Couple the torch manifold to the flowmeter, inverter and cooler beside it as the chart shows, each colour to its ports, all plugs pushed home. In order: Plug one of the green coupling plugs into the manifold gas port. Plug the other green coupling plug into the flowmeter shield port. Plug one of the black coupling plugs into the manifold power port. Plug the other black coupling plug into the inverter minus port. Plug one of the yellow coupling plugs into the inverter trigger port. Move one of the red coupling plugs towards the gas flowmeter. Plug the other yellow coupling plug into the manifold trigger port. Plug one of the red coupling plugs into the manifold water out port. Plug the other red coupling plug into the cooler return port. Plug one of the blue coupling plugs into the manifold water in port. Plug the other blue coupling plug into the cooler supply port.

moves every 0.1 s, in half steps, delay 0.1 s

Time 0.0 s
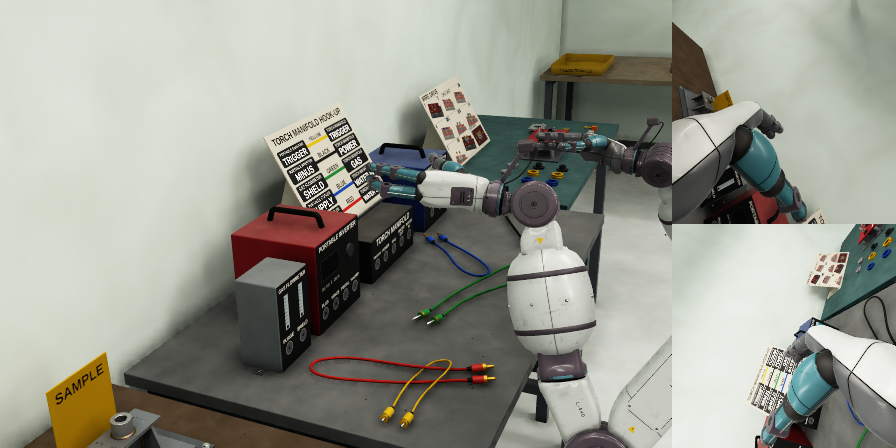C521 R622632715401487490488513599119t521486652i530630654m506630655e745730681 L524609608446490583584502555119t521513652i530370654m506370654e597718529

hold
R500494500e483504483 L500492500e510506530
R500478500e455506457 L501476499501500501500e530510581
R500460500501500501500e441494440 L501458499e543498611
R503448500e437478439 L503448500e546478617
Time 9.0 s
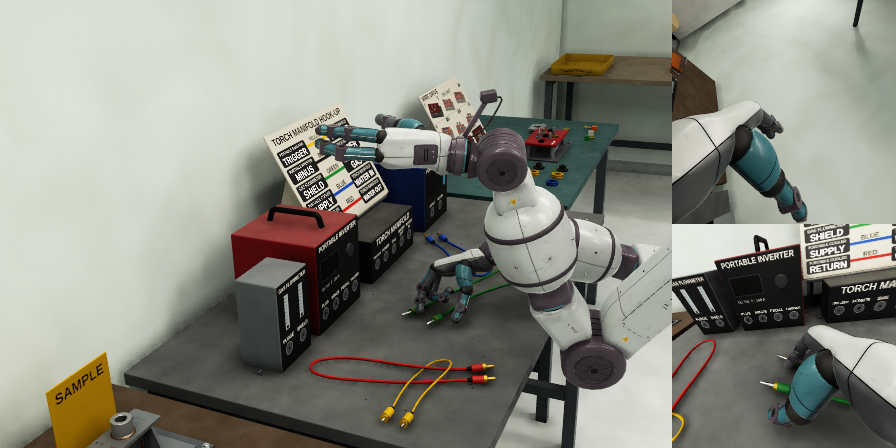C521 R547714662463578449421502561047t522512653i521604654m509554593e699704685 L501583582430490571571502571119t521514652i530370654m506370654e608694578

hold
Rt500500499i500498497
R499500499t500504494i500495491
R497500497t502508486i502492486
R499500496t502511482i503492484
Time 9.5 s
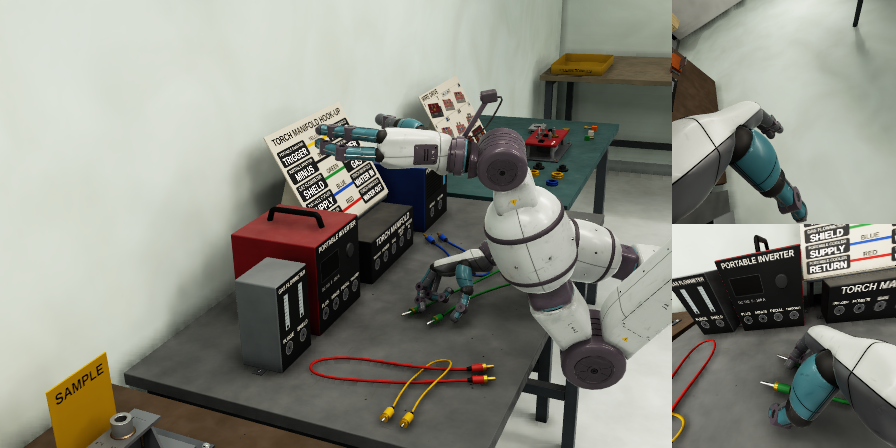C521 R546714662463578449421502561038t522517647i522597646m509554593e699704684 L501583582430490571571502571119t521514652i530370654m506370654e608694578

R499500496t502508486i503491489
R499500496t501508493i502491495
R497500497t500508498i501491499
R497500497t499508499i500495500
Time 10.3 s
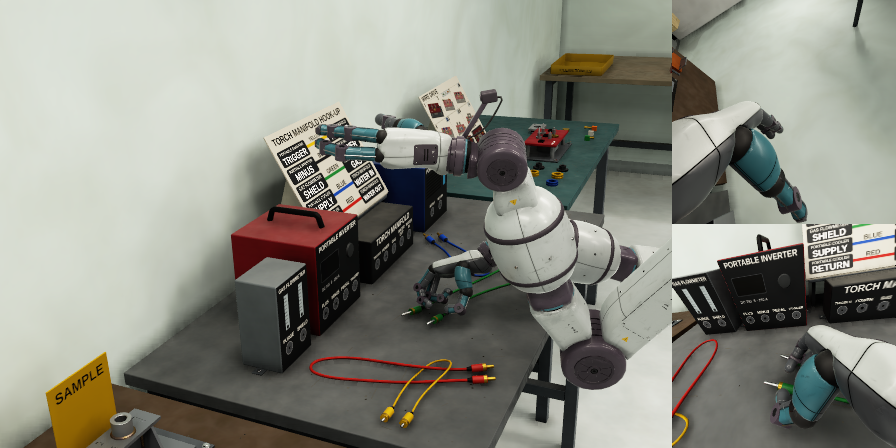C521 R545714660463578449421502561015t525531633i526580634m509554591e698705683 L501583582430490571571502571119t521514652i530370654m506370654e608694578

R499522499t500504499i500498499m500500501
R500526500t501509497i502492497m500500496
R500524500t500501500i500501501m500500501
R500520500i499504502
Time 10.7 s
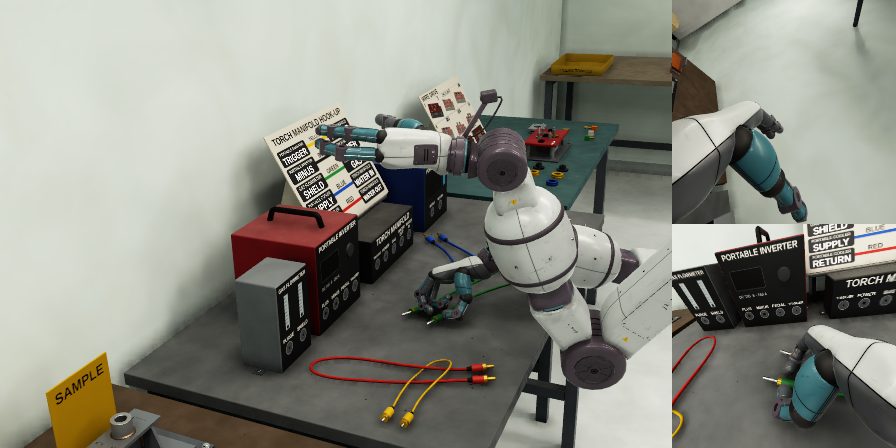C521 R545719660463578449421503561008t525537631i527577633m509554590e699705682 L501583582430490571571502571119t521514652i530370654m506370654e608694578

R500514500m500500503
R500506500
hold
Ri500501500
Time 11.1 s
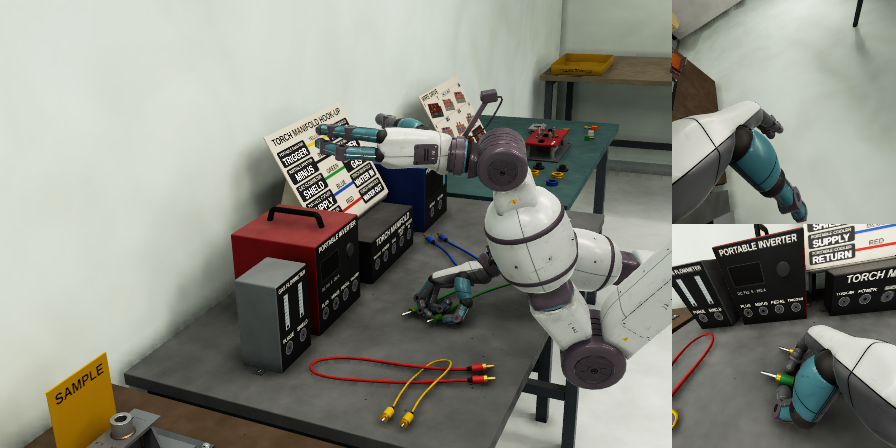C521 R545721660463578449421502561013t524534633i526582635m509554593e699705682 L501583582430490571571502571119t521514652i530370654m506370654e608694578

hold
R500502500
R500506500
R500510500
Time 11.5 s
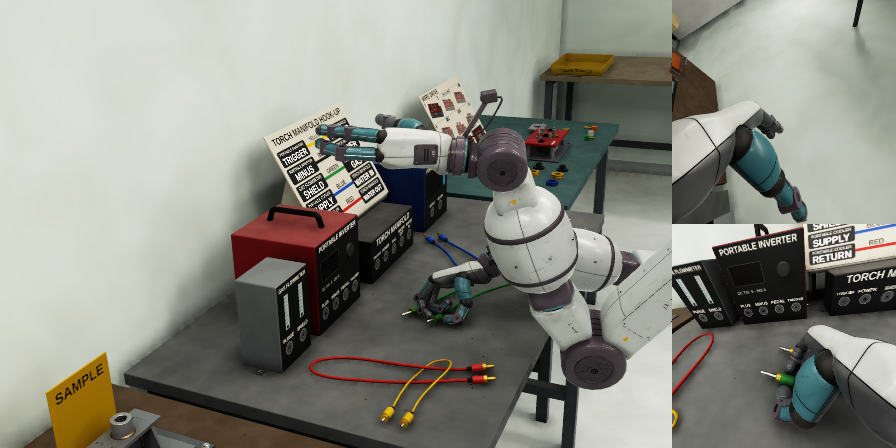C521 R545721660463578449421502561014t524534633i526582635m509554593e699705682 L501583582430490571571502571119t521514652i530370654m506370654e608694578

R500512500
R500510500499500499500
Ri499502501m499500500
Rt499499500
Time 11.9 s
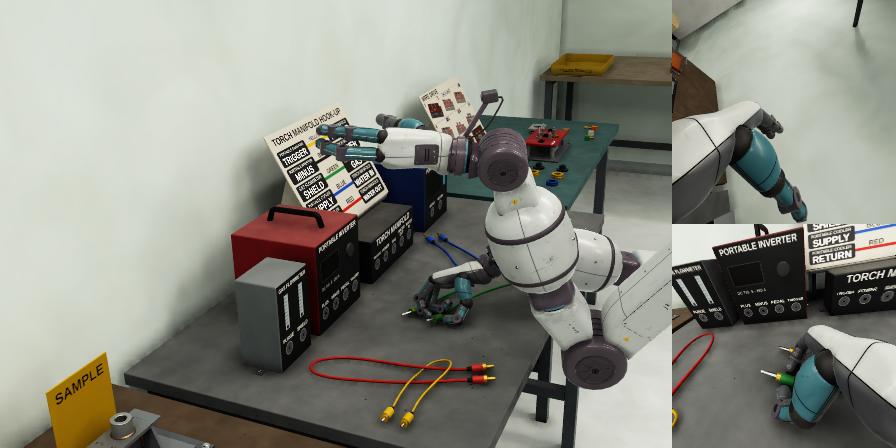C521 R545721660463578449421502561014t525534633i526582634m509554593e699705682 L501583582430490571571502571119t521514652i530370654m506370654e608694578

Rt499501500i499500501
R501506499t499505500i500496501m500500501
R503504497
R503504497
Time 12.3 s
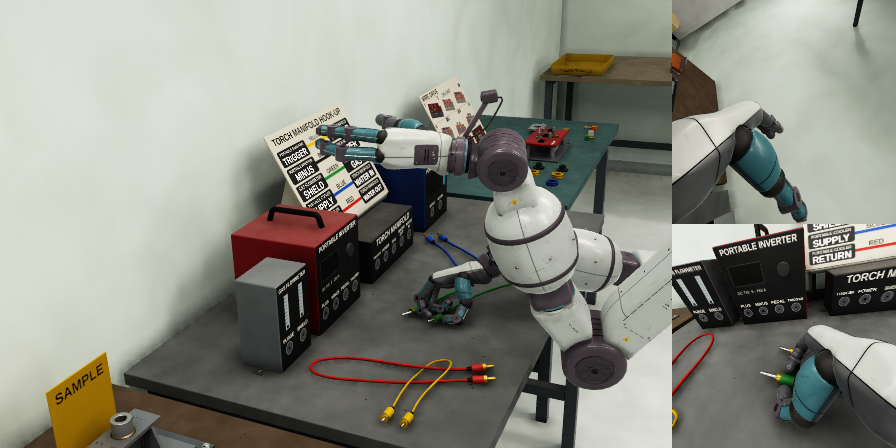C521 R545721660463578449421502561011t524536633i526581635m508554593e699705682 L501583582430490571571502571119t521514652i530370654m506370654e608694578

Ri500495500
Ri500495500
Rt500501500i500495500
Rt500502500i501495500
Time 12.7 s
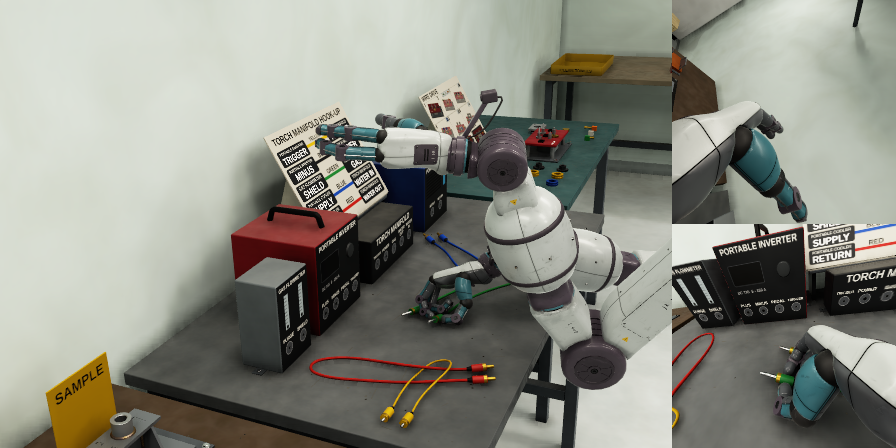C521 R546721660463578449421503561005t524539633i526576635m508554593e699706682 L501583582430490571571502571119t521514652i530370654m506370654e608694578

Rt500503500i501495500
Rt500498500i501495500
Rt500504499i500496498m501500499
Rt501509497i501492496m501500496
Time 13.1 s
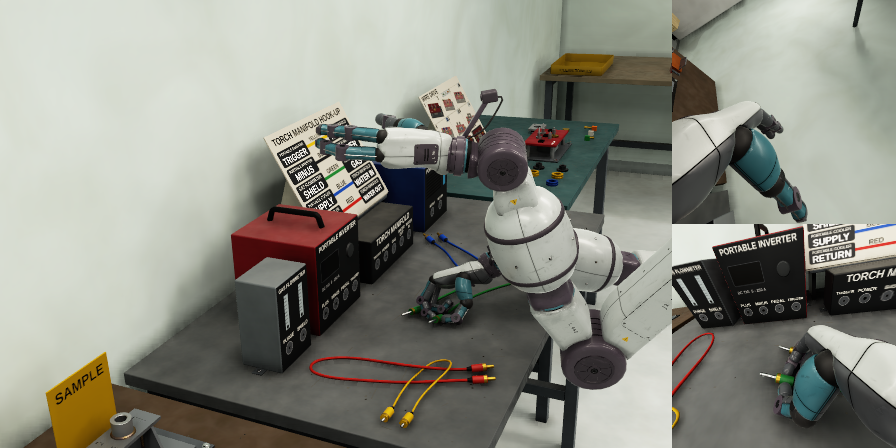C521 R546721660463578449421503561003t524539633i527571636m508554593e699706682 L501583582430490571571502571119t521514652i530370654m506370654e608694578

Rt501514495i502489494
R500500500m500500496
R500496500m500500496
R500488500t501510496i502490495m500500496
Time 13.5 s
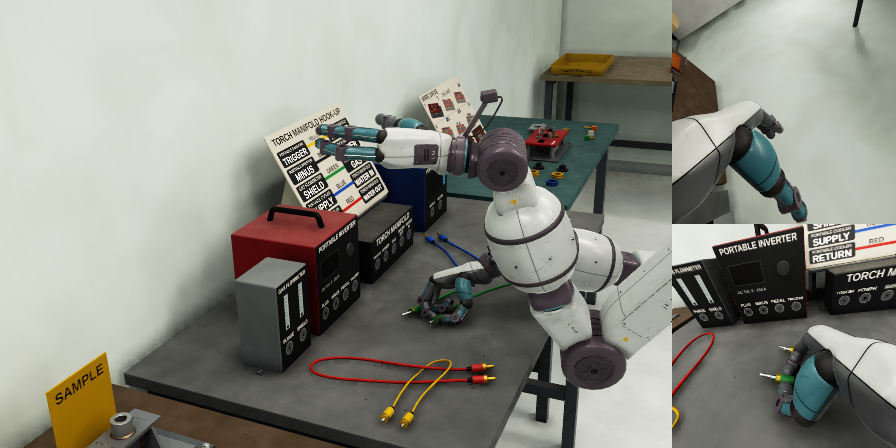C521 R546721660463578449421503561001t524541633i527571635m509554588e699706681 L501583582430490571571502571119t521514652i530370654m506370654e608694578

R500478500t501506498i501494497m500500496
R500464500t501505499i500495498m500500496
R500450500t501505498m500500496
R500442500m500500496
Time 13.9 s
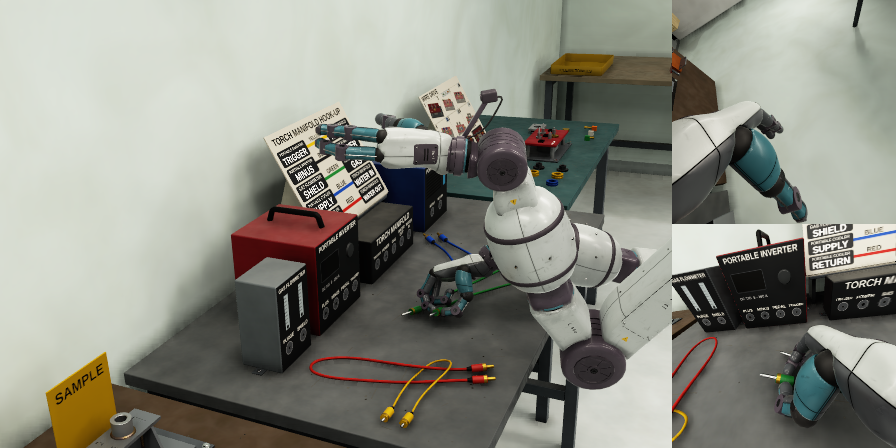C521 R546715660463578449421503561002t524541633i527572636m509554583e698705682 L501583582430490571571502571119t521514652i530370654m506370654e608694578

R500446500i501494497e482490516
R500468500m500501498e488492513
R500490500t501506498m500501498
hold
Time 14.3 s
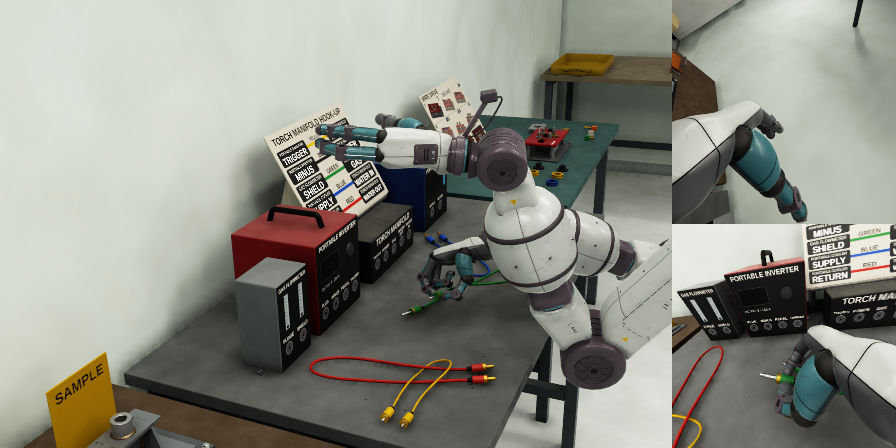C521 R546706660463578449421503561002t524541633i527572636m509555579e695704685 L501583582430490571571502571119t521514652i530370654m506370654e608694578

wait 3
R500500500
R500498503
R502494513501506499500t501508497i501492496
R506490525503514497500
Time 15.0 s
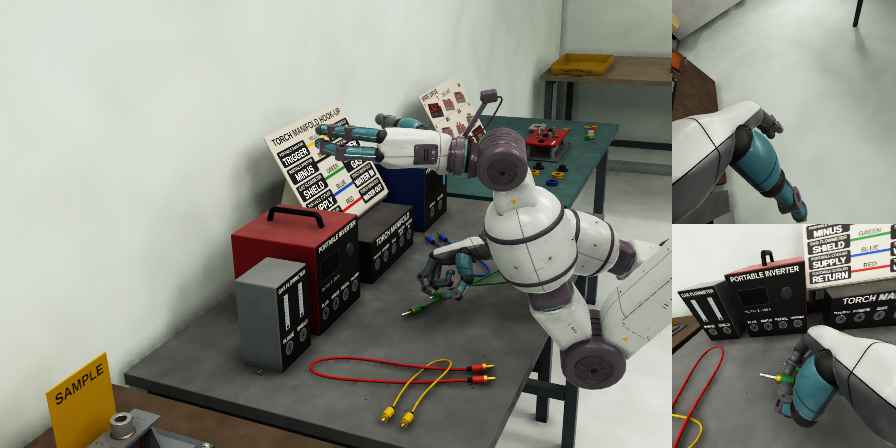C521 R546705660463577449421503561002t524541633i527572636m509555578e695704685 L501583582430490571571502571119t521514652i530370654m506370654e608694578

R513486538503522494500
R519484546501530493500t502509496i502491495
R524484550503536491500t502511495i502490494
R525488552504536490500t502512495i502488494
